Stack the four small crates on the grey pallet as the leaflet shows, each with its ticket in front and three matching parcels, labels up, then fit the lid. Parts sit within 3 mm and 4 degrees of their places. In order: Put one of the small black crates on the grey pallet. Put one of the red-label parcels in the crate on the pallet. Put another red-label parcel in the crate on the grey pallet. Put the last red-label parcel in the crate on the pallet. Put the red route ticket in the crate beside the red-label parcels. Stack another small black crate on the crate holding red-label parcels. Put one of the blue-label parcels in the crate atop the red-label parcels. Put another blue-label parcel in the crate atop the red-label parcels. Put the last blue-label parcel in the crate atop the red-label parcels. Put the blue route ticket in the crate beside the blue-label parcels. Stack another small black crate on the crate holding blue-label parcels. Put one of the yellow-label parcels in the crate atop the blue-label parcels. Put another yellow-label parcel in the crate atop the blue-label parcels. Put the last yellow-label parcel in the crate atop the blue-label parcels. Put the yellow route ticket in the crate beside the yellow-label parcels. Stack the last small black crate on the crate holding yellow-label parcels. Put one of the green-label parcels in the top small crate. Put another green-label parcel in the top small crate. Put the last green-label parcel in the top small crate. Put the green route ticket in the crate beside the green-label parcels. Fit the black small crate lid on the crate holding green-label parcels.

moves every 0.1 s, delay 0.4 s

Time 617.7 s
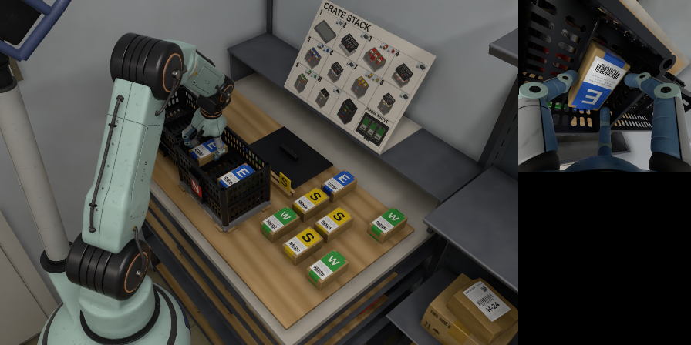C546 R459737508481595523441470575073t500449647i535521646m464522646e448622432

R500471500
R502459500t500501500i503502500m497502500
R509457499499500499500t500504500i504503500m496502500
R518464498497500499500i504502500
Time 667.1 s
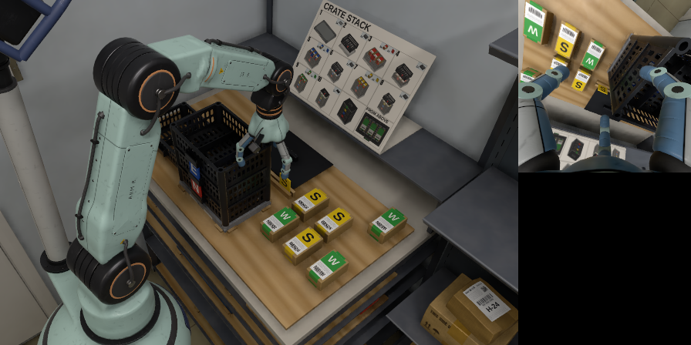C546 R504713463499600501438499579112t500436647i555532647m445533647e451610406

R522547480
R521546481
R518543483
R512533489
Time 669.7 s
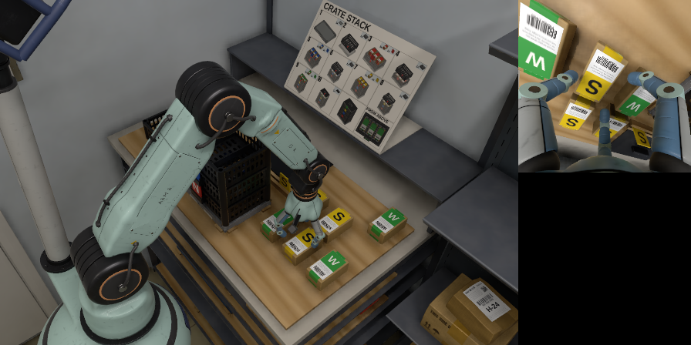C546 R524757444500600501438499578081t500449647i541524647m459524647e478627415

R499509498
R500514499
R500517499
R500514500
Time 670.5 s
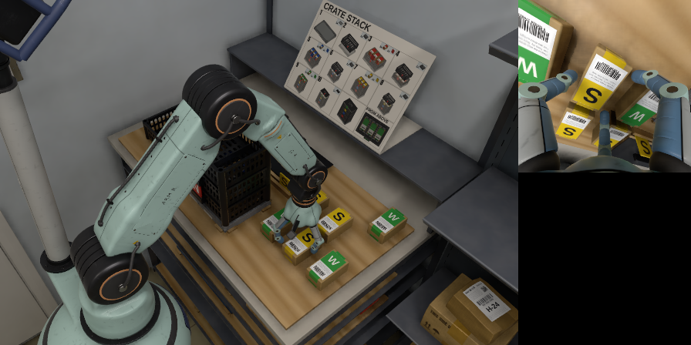C546 R524763443500600500438501578087t500448647i545526647m455526646e480630416

hold
Rt500512500i490494500m510494500
hold
Rt500512500i490494500m510494500
Rt500502500i499498500m501499500
Rt500507499i495495499m505495499
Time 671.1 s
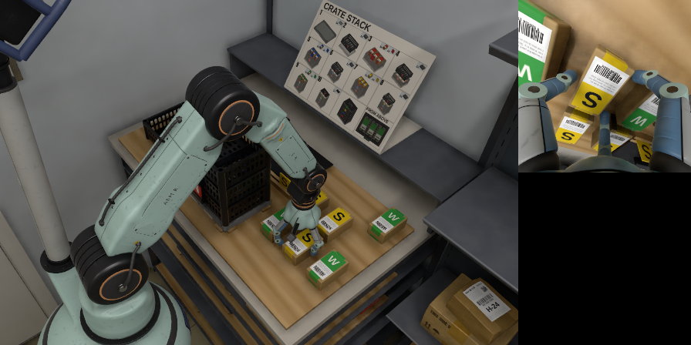C546 R524765443501600500438501578087t500448647i545526647m455526646e481631417

Rt500512497i489491497m511491497
R500496500t500514496i487489496m513489496
R500489500t500517496i487489496m513489496
R496478503499500499500i492489498m508489498
R489467509t500516497i496489498m504489498
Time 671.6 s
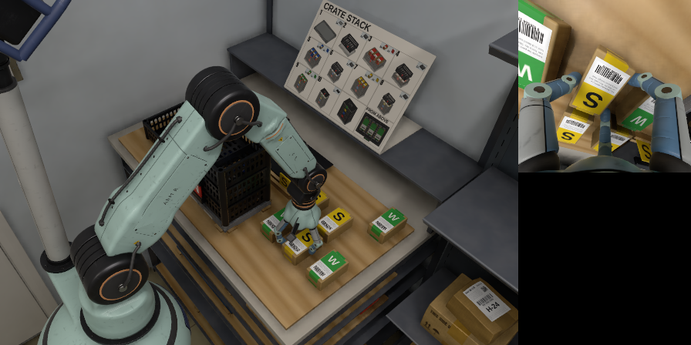C546 R524765443501600500438501578073t500454647i537523647m462523647e481631417

R484458514498500499500i497488498m502489499
R480452517498500499500
R479452518498500498500i498487498m502488498
R479452518498500498500
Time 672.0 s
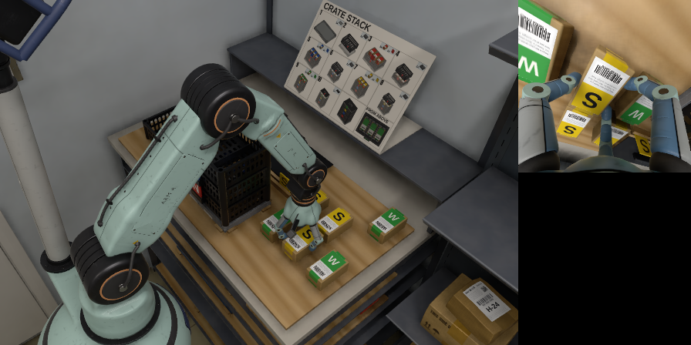C546 R524760444501600499438501578062t500455646i529521645m471521645e478628416

R479453519497500499500i499487498m501488498
R477454520497500499500
R476454521497499499500m499488499
R475453522498499499500
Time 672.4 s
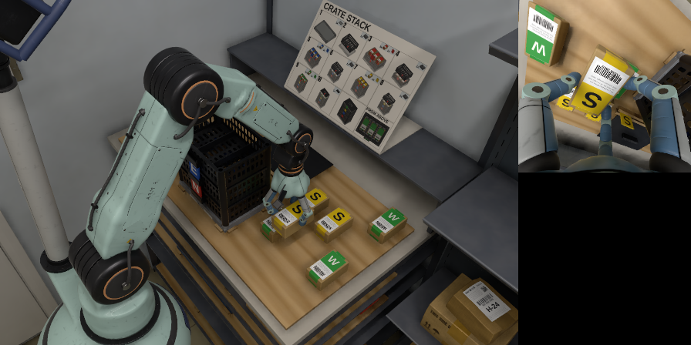C546 R516741451504600497438505578062t500454646i530521645m470520645e464618412

R475455522498500499500
R475455522497500498500
R475457522497500498500t500518497i500488499
R474460523497500499500
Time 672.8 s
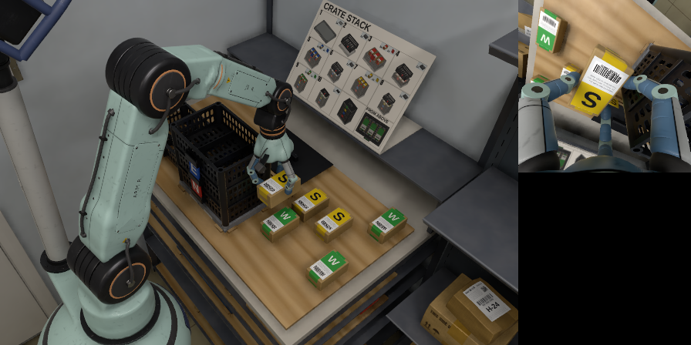C546 R506720459507600493438510578063t500453646i530520645m470520645e453612408

R472471524497500499500
R470486527497500498500
R471505526497500498500
R476522522497500499500
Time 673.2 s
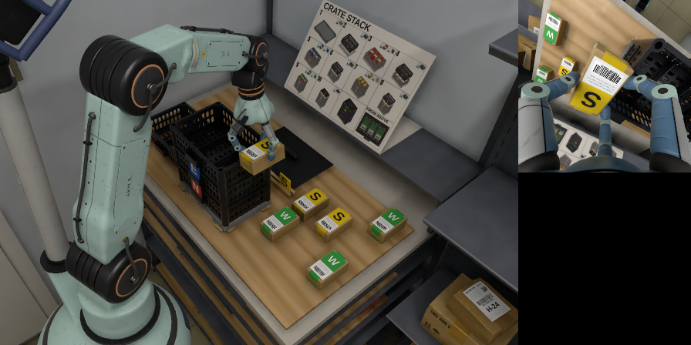C546 R495701468510599489438515577063t500453647i530520645m470519646e445609406

R485534515
R493543507500500500500
R498539501
R500528500
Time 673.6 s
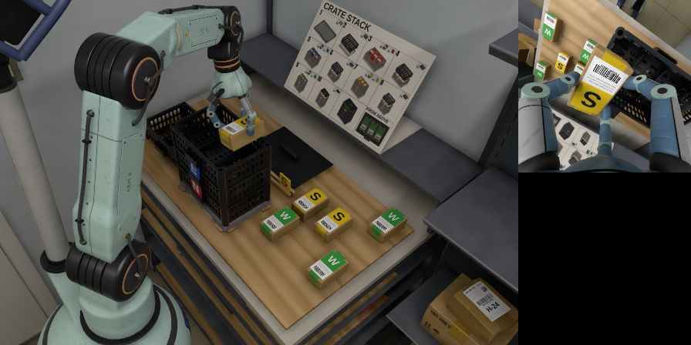C546 R483694479513598485439520576063t500453647i530520646m470519646e442610411

R500515500
hold
hold
hold
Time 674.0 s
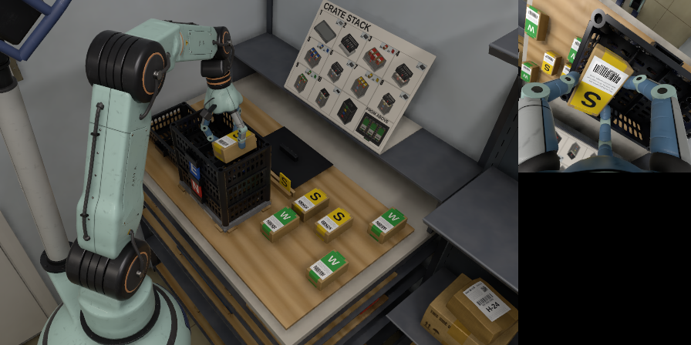C546 R479711483514598483439522576063t500453647i530520646m470519646e444613419

hold
R500500500
hold
hold
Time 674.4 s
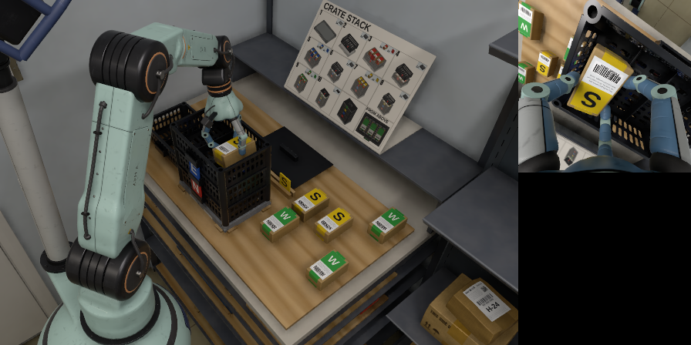C546 R479715483513598483439521576063t500453647i530520646m470519646e444614420

R500504499499500500500
R501510499
R501514499
R500516500
R500513500
R500508500
R500503500
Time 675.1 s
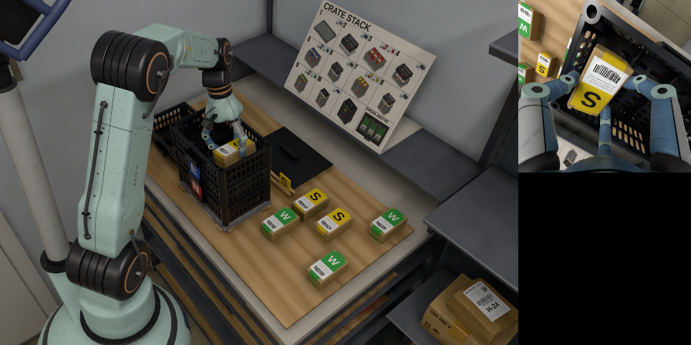C546 R479717483513598483439522576063t500453647i530520646m470519646e445615421

hold
R500501500
hold
Rt500514498i498495499m501495499
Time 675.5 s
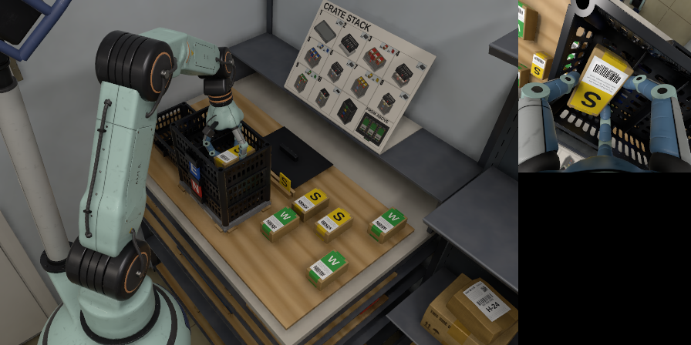C546 R479722483513598483439522576063t500453647i530519646m470519646e445616423

Rt500505500i500497500m500497500
Rt500499500i501500500m499500500
Rt500497500i503501500m497501500
Rt500497500i504502500m496502500
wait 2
